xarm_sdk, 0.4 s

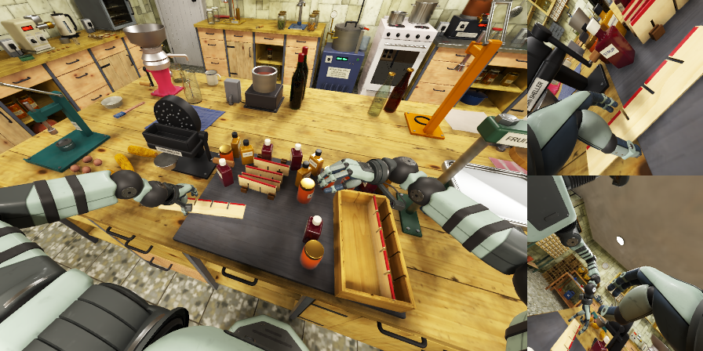R 464 -26 254, -35 75 -56, -24 51 83, 26, tips 13 20 105, 20 59 106, 5 59 105, -8 34 55. L 421 402 41, -2 -1 -100, -98 -19 2, 71, tips 13 3 105, 20 -81 105, 5 -81 105, -8 -34 55. Base. Head 18 48. Camera 129 26 631, 63 21 -74, 31 -95 0
right.set_servo_cartesian([463.9, -26.1, 253.5, 124.2, 0.0, -154.7])
right.set_gripper_position(277)
right.move_thumb(12.6, 20.0, 104.6)
right.move_index(19.6, 58.8, 105.5)
right.move_middle(5.1, 58.8, 105.2)
right.move_ring(-8.3, 33.7, 55.3)
left.set_servo_cartesian([421.4, 402.1, 41.0, 178.6, -0.3, -79.0])
left.set_gripper_position(753)
left.move_thumb(12.5, 2.5, 104.6)
left.move_index(19.8, -81.5, 105.2)
left.move_middle(5.2, -81.5, 105.4)
left.move_ring(-8.4, -33.6, 55.4)
base.move(0.0, 0.0, 0.0)
head.move(18.1, 48.0)

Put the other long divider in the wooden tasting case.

right.set_servo_cartesian([464.0, -26.4, 253.0, 124.2, 0.0, -154.7])
right.set_gripper_position(276)
right.move_thumb(12.7, 19.7, 104.6)
right.move_index(19.6, 58.9, 105.5)
right.move_middle(5.1, 58.3, 105.2)
left.set_servo_cartesian([422.6, 419.3, 40.9, 180.7, -0.1, -79.4])
left.set_gripper_position(758)
left.move_thumb(12.6, 2.8, 104.7)
left.move_index(19.6, -82.0, 105.1)
left.move_middle(5.2, -81.9, 105.3)
left.move_ring(-8.4, -33.6, 54.8)
base.move(0.1, -0.1, 0.0)
